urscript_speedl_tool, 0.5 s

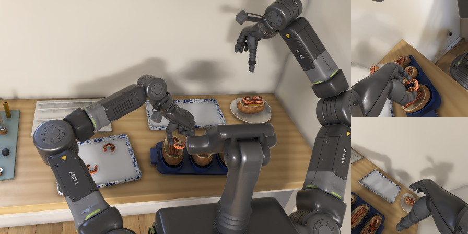R 273 505 929, 0 100 0, -20 0 98, 96, tips 15 -12 123, 21 106 124, 4 106 125, -13 107 122, -28 104 102. L 98 760 798, 0 100 0, -100 0 -2, 21, tips 15 -22 124, 15 -71 125, 6 -45 63, -10 -42 56, -22 -42 51. Base. Camera 1732, 7 63 77, 99 -11 0

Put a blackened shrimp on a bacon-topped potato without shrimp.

speedl(in_tool([-0.001, 0.000, 0.000, 0.00, 0.00, 0.00]), a=5) # right
rq_move(0) # right
set_thumb([0.000, 0.000, 0.000]) # right
set_index([0.000, 0.000, 0.000]) # right
set_middle([0.000, 0.000, 0.000]) # right
set_ring([0.000, 0.000, 0.000]) # right
set_little([0.000, 0.000, 0.000]) # right
speedl(in_tool([-0.022, -0.136, 0.039, 0.00, 0.00, -0.65]), a=5) # left
rq_move(241) # left
set_thumb([0.000, 0.000, 0.000]) # left
set_index([0.000, 0.000, 0.000]) # left
set_middle([0.000, 0.000, 0.000]) # left
set_ring([0.000, 0.000, 0.000]) # left
set_little([0.000, 0.000, 0.000]) # left
set_base([0.000, 0.000, 0.000])
